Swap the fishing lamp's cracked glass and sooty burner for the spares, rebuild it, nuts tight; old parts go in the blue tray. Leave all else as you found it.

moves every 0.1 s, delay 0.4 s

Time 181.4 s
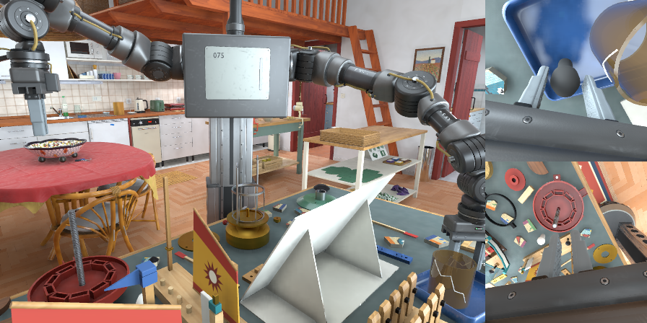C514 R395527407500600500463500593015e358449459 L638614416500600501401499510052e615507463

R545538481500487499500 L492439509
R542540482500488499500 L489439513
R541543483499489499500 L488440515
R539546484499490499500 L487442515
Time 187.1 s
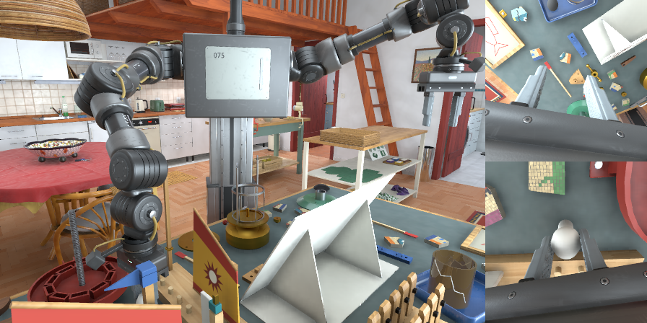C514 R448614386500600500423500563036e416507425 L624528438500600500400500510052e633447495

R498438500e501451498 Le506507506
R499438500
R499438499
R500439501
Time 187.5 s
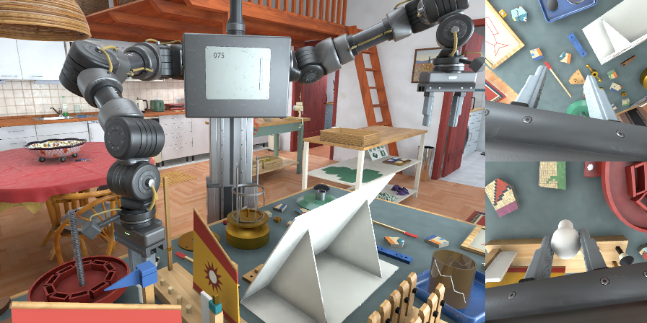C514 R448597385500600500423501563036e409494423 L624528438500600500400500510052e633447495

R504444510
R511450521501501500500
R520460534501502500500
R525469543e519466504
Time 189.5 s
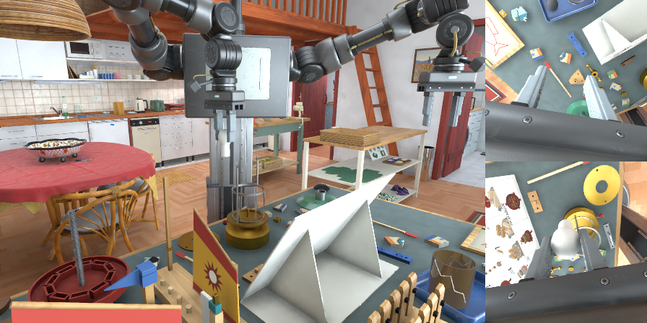C514 R490538452500600500431500572036e431447429 L624528438500600500400500510052e633447495

R506512514500501499500
R500506504
hold
hold
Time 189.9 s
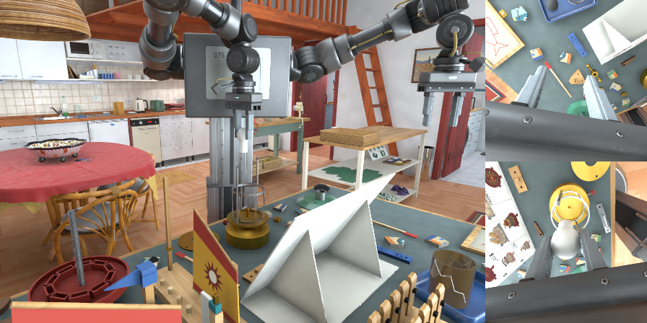C514 R502541472500600500433500574036e454448434 L624528438500600500400500510052e633447495

hold
hold
R500512500
R500525500
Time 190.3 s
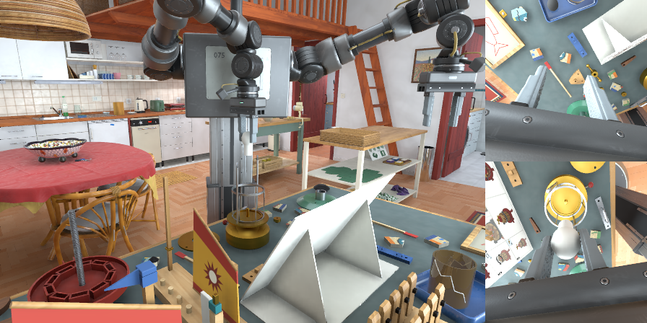C514 R504544475500600500434500575036e459450435 L624528438500600500400500510052e633447495

R499539500
R499545499500500500500
R498549499
R498549500
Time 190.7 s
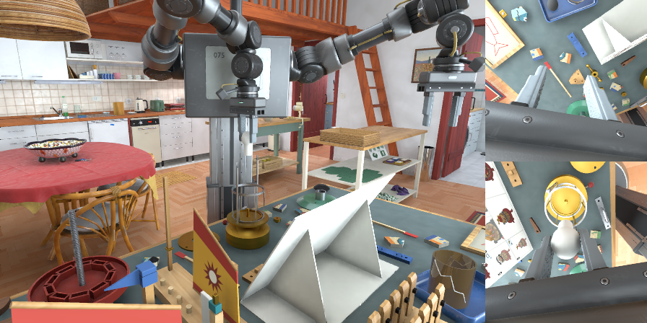C514 R504544476500600500434500575036e459451434 L624528438500600500400500510052e633447495

R498549500e524539506
R499549500e523539508
R499544500e520536508
R498538500e515537507 Le506507505
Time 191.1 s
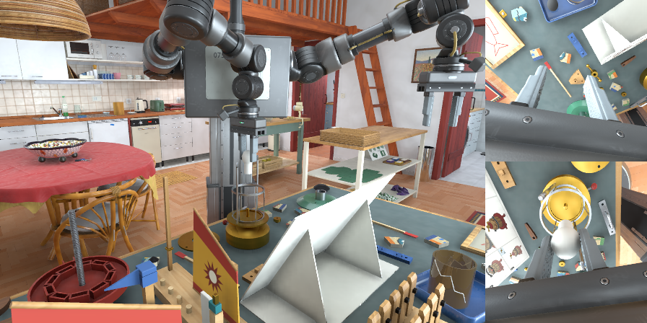C514 R504563475500600501434499575036e466469432 L624528438500600500400500510052e633447495

R498527500e510531505
R498520500e509527506
R498513499
R498511499
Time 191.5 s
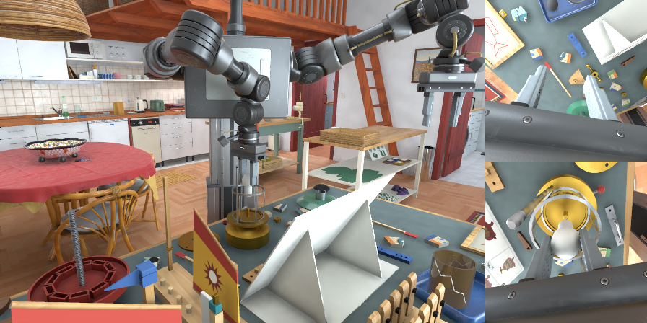C514 R504579476500600500434500575036e468480432 L624528438500600500400500510052e633447495

R498508500
R499504500
hold
hold
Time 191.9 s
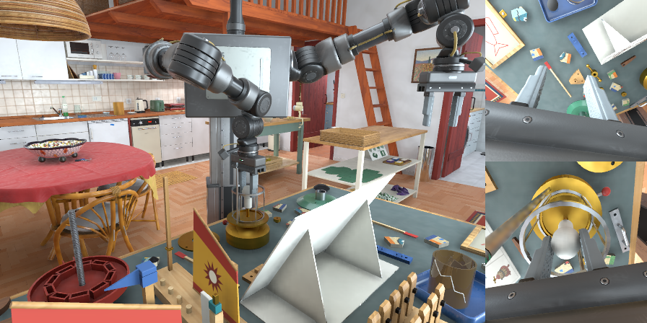C514 R504587476500600500434500575036e467491431 L624528438500600500400500510052e633447495

R499509500
R499516500
R498518500
R499513500
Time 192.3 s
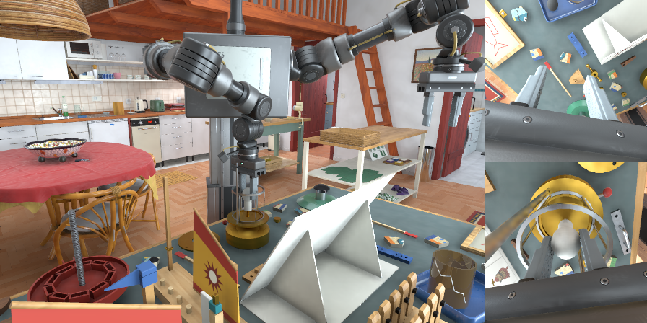C514 R504589476500600500434500575036e467493432 L624528438500600500400500510052e633447495

R498508500
hold
hold
hold
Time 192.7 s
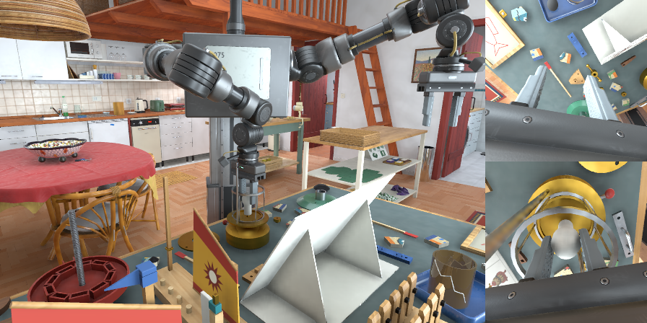C514 R504593476500600500434500575036e467496432 L624528438500600500400500510052e633447495

hold
hold
hold
hold
R498501500500500500517
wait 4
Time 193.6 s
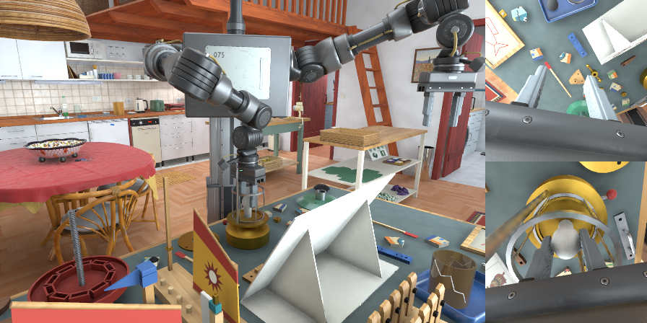C514 R504595476500600500434500575036e467498432 L624528438500600500400500510052e633447495

hold
R499495499
R499483499
R498466499
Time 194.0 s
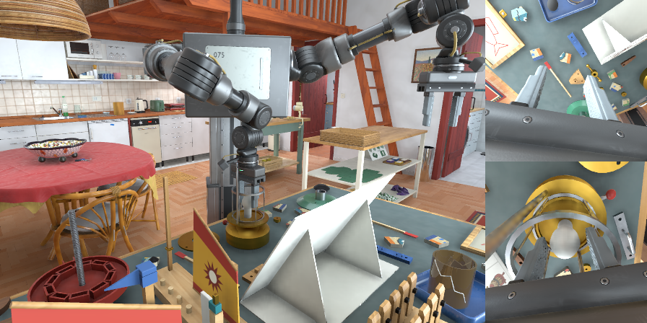C514 R504595476500600500434500575053e466498432 L624528438500600500400500510052e633447495

R498452500
R498444500e513448506
R498440500e511443508
R498441499
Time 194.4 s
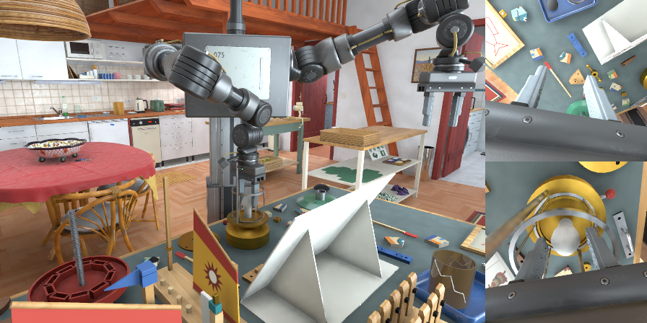C514 R504592476500600500434500575053e466495432 L624528438500600500400500510052e633447495

R498443499
R498452492e500445512
R496462479e492451509
R494471463500501500489e481464503
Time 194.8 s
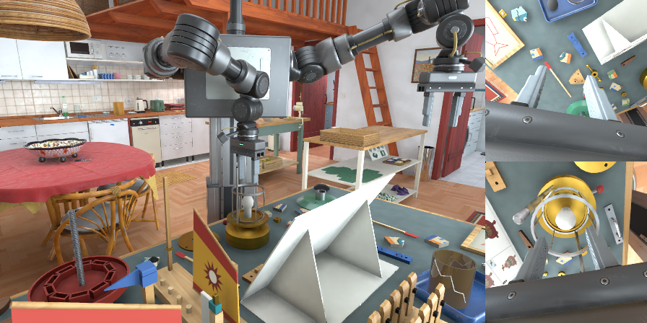C514 R504572476500600500434500575053e466478431 L624528438500600500400500510052e633447495

R491477450501502500500e473480497
R487481443501503500500e472486496
R483484441
R479487443499502500500
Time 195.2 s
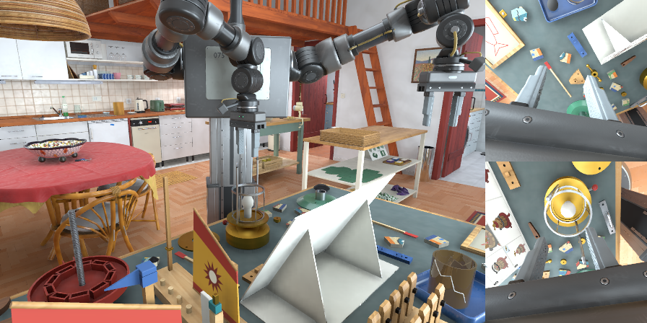C514 R504552473500600500434500575053e460457432 L624527438500600500400500510052e633447495

R476487444499502500500
R473488446499502500500
R469489447500502500500
R465490448500502500500e485491503
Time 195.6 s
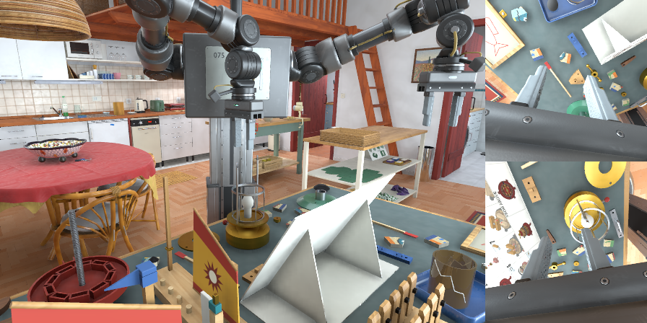C514 R499544453500600501436499577042e442451429 L624528438500600500400500510052e633447495

R462490450500502500500
R459491452499502500500
R457492456499502500500
R455492458499502500500
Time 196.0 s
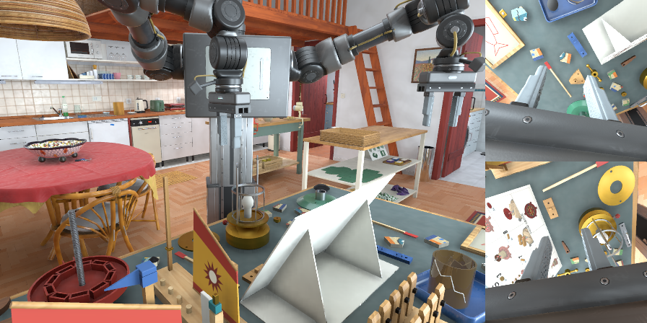C514 R490539432500600501438500578042e426449428 L624528438500600500400500510052e633447495

R453492460
R450493461500502501500e492492505
R448494464e493492505
R447494467499502500500e493493505
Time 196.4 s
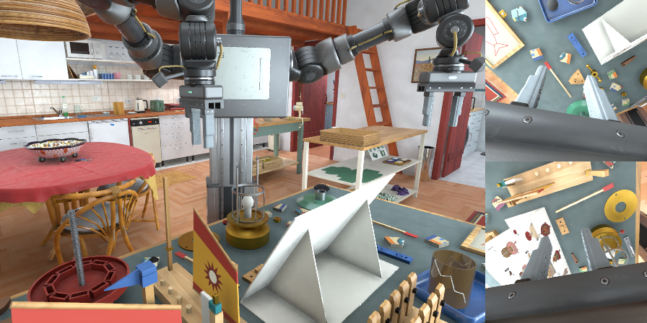C514 R475535414500600501440500580042e412448430 L624528438500600500400500510052e633447495

R445494470499502500500e491495505
R444495473e493494505
R442495475500501500500
R442496478500502500500
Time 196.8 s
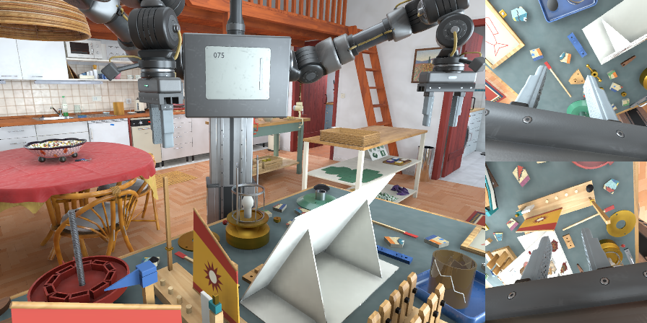C514 R456531399500600501442499581042e402447432 L624528438500600500400500510052e633447495

R441496480
R439497483500502501500
R438497485
R438498488500502500500
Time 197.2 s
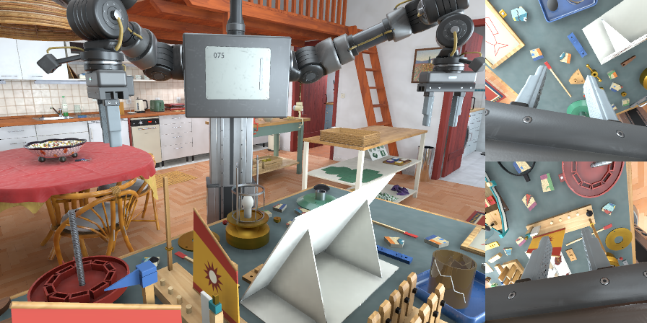C514 R435529389500600500443500582042e392446436 L624528438500600500400500510052e633447495

R437499491
R437501494500502500500e491496507
R437503496e493496506
R445506498500501501500
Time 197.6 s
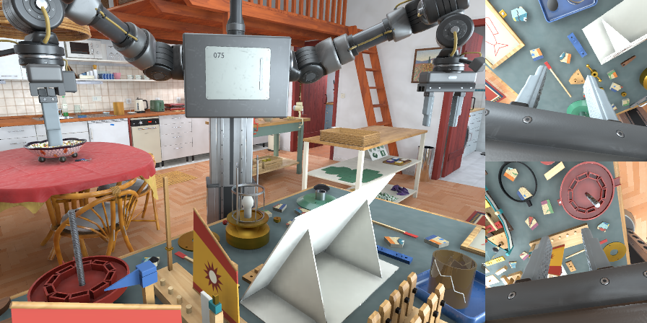C514 R412527383500600501445499584042e385448438 L624528438500600500400500510052e633447495

R457510499500501501500
R474510499
R487507499
hold
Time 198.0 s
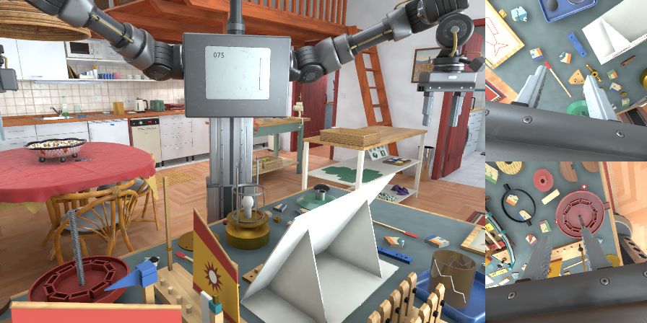C514 R389526381501600500447500585042e379449441 L624527438500600500400500510052e633447495

hold
hold
hold
hold
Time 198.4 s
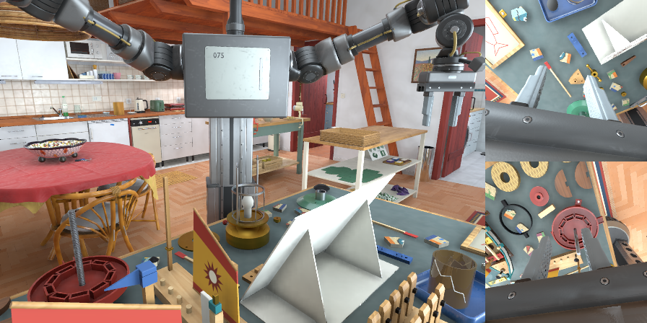C514 R377529381500600500448500585042e376452442 L624528438500600500400500510052e633447495

R499502497
R499502497
R499502497
hold
hold
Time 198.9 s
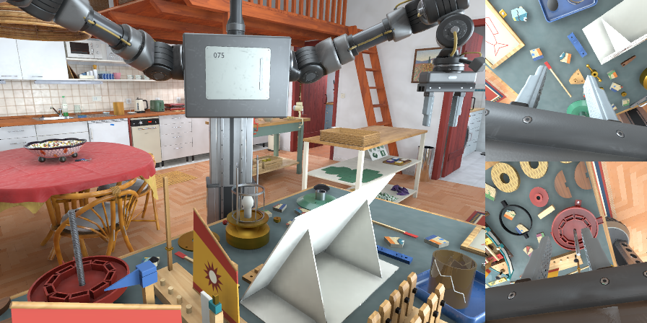C514 R377529381500600500448500585042e376452442 L624528438500600500400500510052e633447495

hold
B500500501
B499500505
B499500510
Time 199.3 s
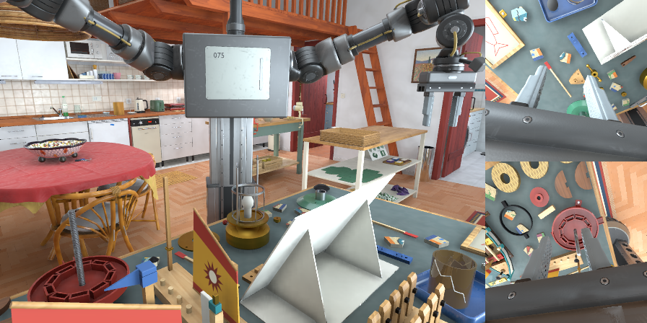C514 R377529381500600500448500585042e376452441 L624528438500600500400500510052e633447495

B498500516
B497500522
R500501498 B496500528
L499500501 B496500533
R500501498 B496500537
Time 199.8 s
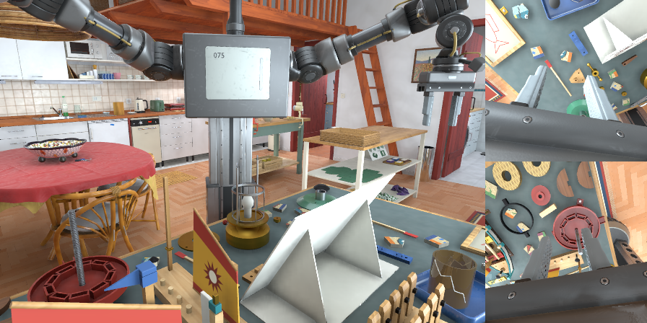C514 R379529379500600500446500584042e378452440 L625527441500600500400500508052e634447497

B495500542
L498501500 B494500547
B494500552
R500501499 B493500557
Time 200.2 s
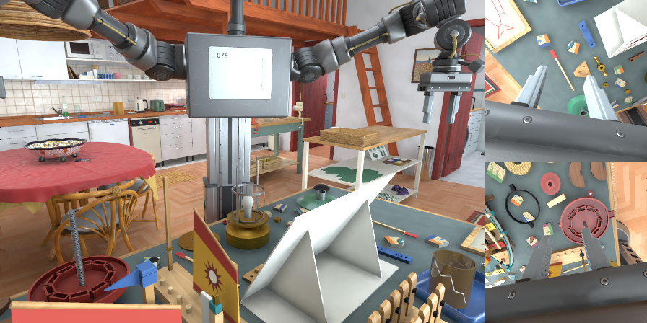C514 R393529372500600500439500579042e385452434 L633527454500600500400500500052e636447510

B493500561
B492499565
B492499568
L508504505 B491499571
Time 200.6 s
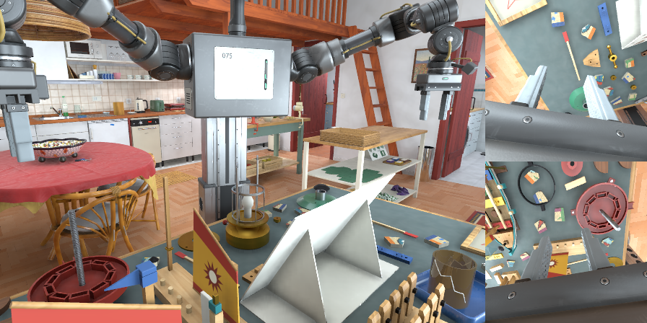C514 R421529362500600500427500569042e405452420 L645528482500600500401500484052e639447539

B491499576
B490499580
R500499502 B490499582
R493502498500500499500 B490499582
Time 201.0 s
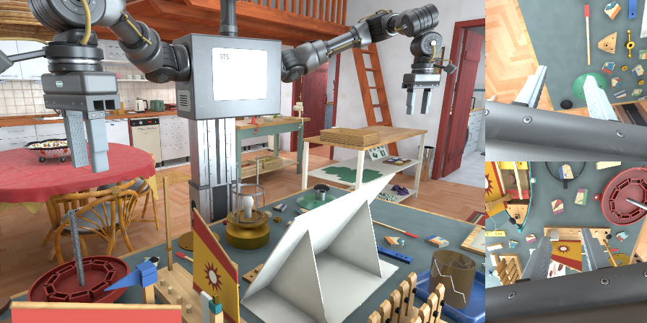C514 R449531354501600501417500556042e424450413 L649526510501600501405501468052e638448565

L492494496 B490499585
B489499587
L502501501500499500500 B489499589
L504503504 B489499591
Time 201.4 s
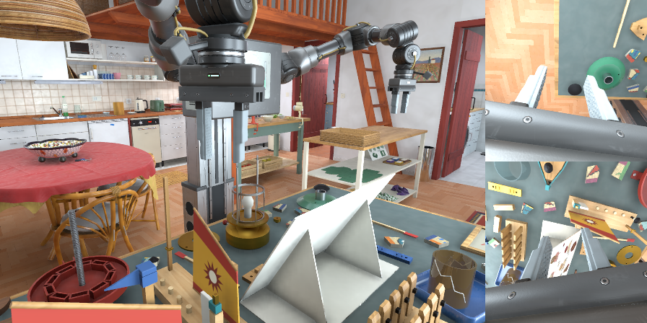C514 R496529357499600500406499535042e454450406 L655529555499600500416499447052e628449603

B489499591
B490499592
B490499591
B489499590
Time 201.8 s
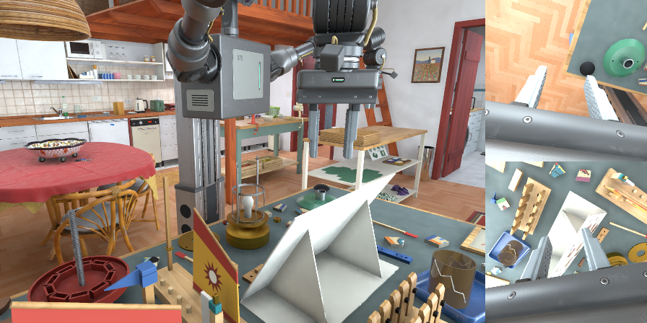C514 R540530368500600500401500511042e487450406 L644528599500600500432500427052e608449640

R489497503 B488499590
B489499589
B489499588
B490499586
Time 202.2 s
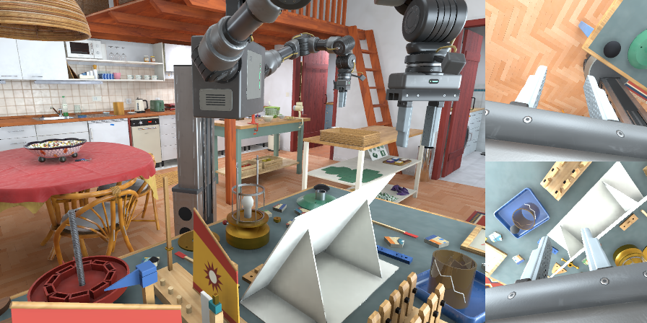C514 R584530392499600500401499484042e518449413 L624528642499600500454500411052e575449674

B490499583
B490499580
B490499579
R494499500 L496500499 B490499575
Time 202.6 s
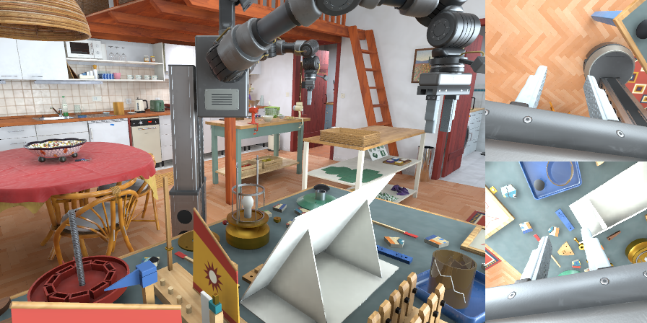C514 R616529427500600500409500459042e548449429 L591528679500600500478500403052e536449697

B491499573
B492499570
R498503497 B493499566
B493499561
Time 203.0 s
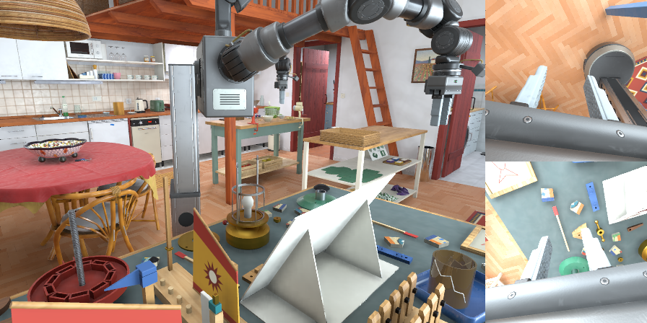C514 R638529463500600500420500439042e572449451 L556528703500600500501500400052e498449708

B493499557
R496500498 L498500498 B494499553
B494499549
L500500498 B495499544
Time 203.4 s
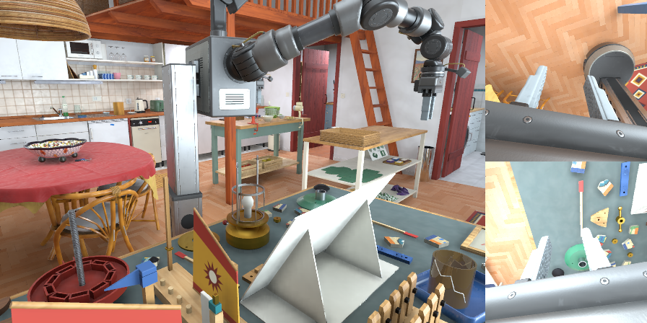C514 R650530497500600500434500425042e587449473 L522528716500600500520500402052e463449710

B495499538
R499502497 L500499497500501500500 B496499533
R499502496 L500500497 B497499528
B498499522
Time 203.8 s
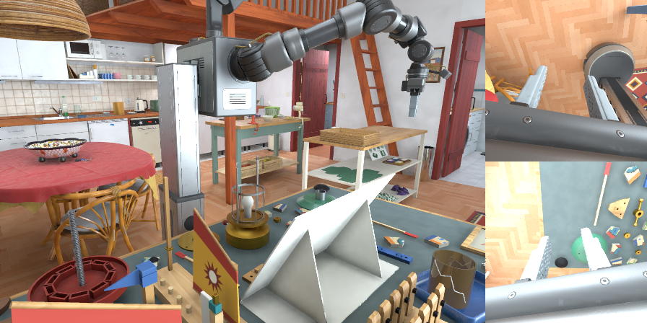C514 R654529525500600500446500416042e596449492 L495528722500600500535500406052e436449707

B498499517
R498501497 L501500498 B499500512
B500500506
B497500501
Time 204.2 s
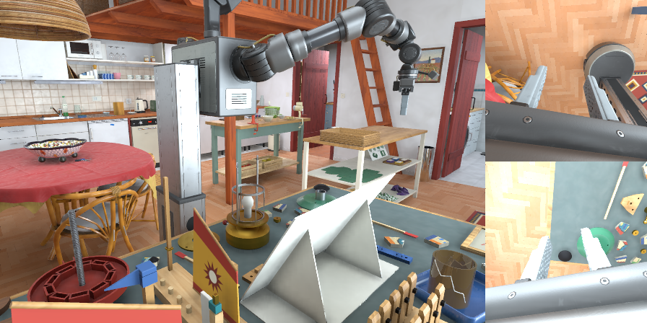C514 R655529541500600500454500411042e600449505 L479528723500600500542500409052e420449703

B490500497
B481500491
R494499496500501500500 B472500484
R493498495 B462501477
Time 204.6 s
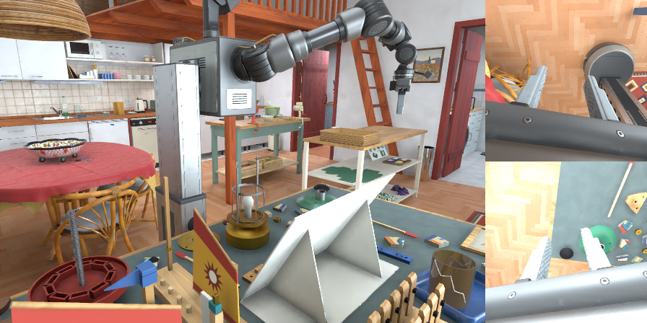C514 R655529546500600500456500410042e602448509 L474528724500600500545500411052e415449701

R494499494 B454501473
L498498496 B446501471
B440502469
R497500498 B433503464
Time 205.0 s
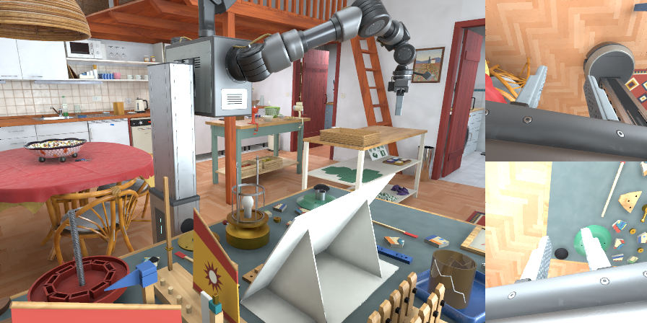C514 R648530538499600499454499411042e596448503 L471528718500600499543500410052e411449697

B430503463
B428503466
B427503466
B427503466
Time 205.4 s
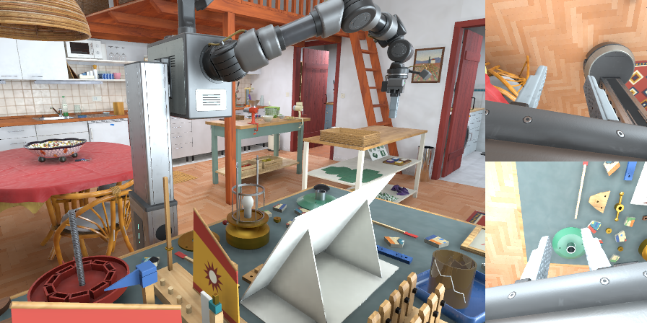C514 R629530509499600499447499415042e575449481 L466528703500600500536500407052e405449687

L499502500 B429503468
B432503469
B436502472
R513509495 B442502476
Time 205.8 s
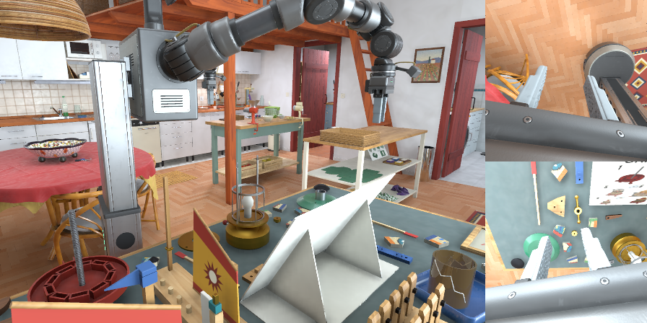C514 R599529473500600500439500421042e544449451 L456527683500600500527500404052e395449674

B449502478
B456502479
B465501486
R497496505 L494501503 B474501491
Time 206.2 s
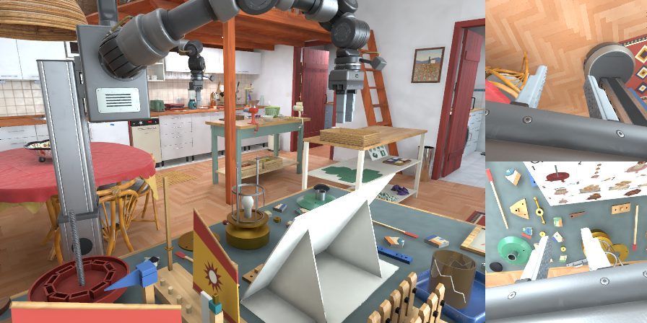C514 R565526448501600499433500426042e513451429 L441528669501600499519499402052e388448661

R498495509 B483501495
hold
B503501494
B512501484
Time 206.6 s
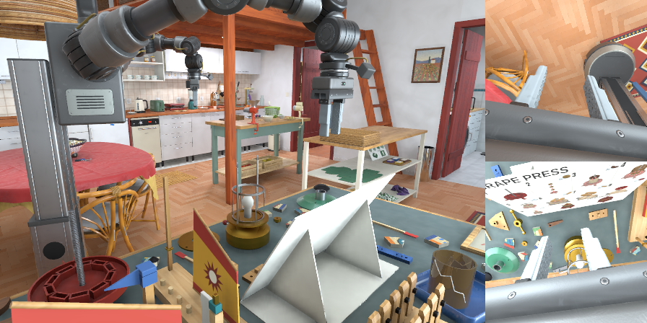C514 R549530426499600500428500430042e491452415 L439527654500600501512501401052e382447653

B520500469
R503503497 L503500496 B528500456
R501501498 L502501498 B535499445
B541498437
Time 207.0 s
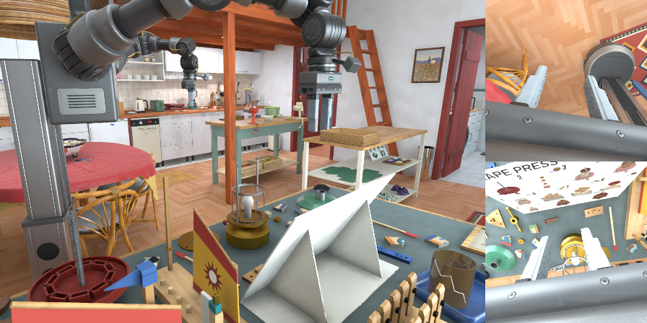C514 R545529427500600499428500431042e487452413 L437528656500600500512500401052e378447652

L505503498 B547497426
R510508499 B552496422
B556496419
L510505500 B558496416
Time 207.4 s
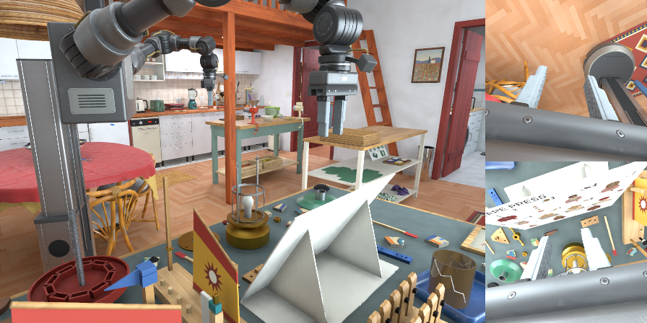C514 R546528408500600500420500440042e488452404 L465527648500600500500500400052e404447653

B558495415
B558495413
B556495417
R490498496 B553495423
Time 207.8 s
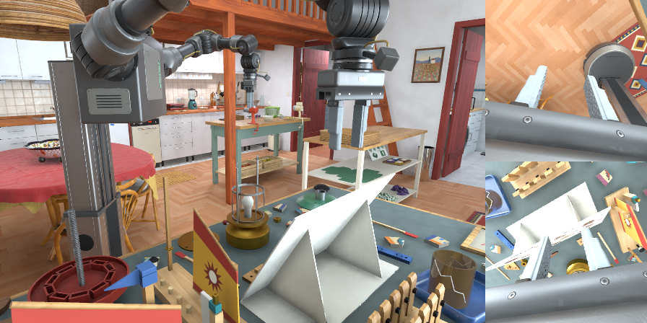C514 R546530377499600499409499459042e486453386 L520529629499600499478499402052e457447645

R500498501 B549496430
B544496439
R508502502 B539497448
B532498458
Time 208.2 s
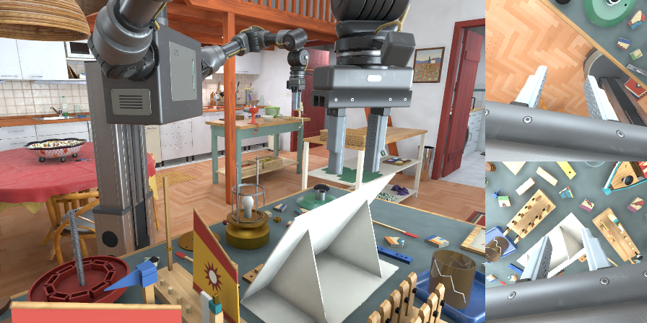C514 R529530337500600500401500485042e474452360 L571526587500600500453500412052e524447619

L493496497 B523498470
R494499498 L491496500 B515499479
hold
R497497505
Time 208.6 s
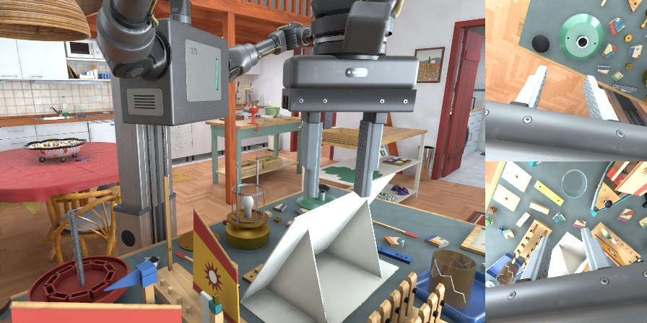C514 R521530320499600500400499499042e468452351 L600529560499600500441499420052e551447600

L492500507
L491498504
R495500500
hold
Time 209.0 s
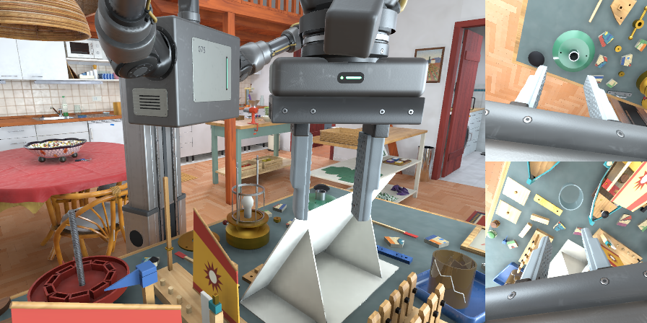C514 R518531311499600501400499504042e463451346 L607528549499600501437500423052e563447591

hold
hold
hold
hold
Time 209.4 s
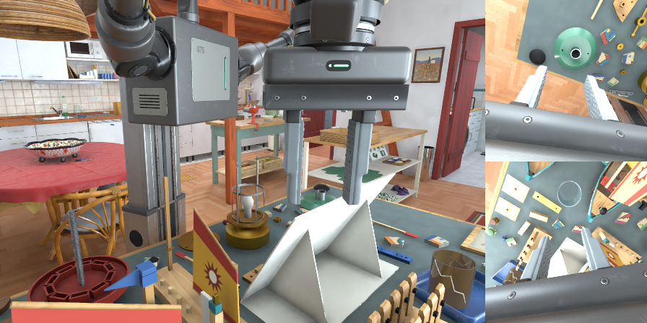C514 R516529314500600500400500504042e462451346 L605527552500600500437500422052e561447593

hold
R495504498 L496499499 B500500500
R493511495
R492528494
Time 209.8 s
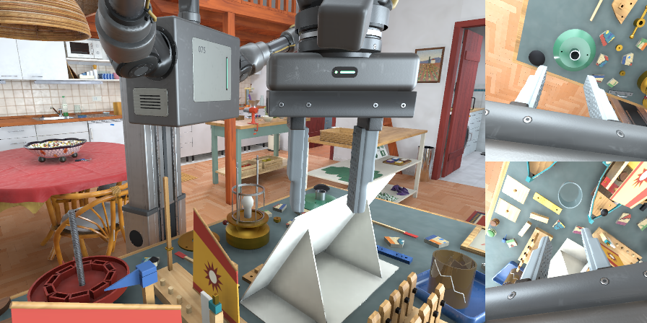C514 R517530313499600500400499504042e462451346 L606528551500600500437500423052e562447593

R492544495
R492557497e511531494 L497501498
R493562497e511537494
R494564497e512542495
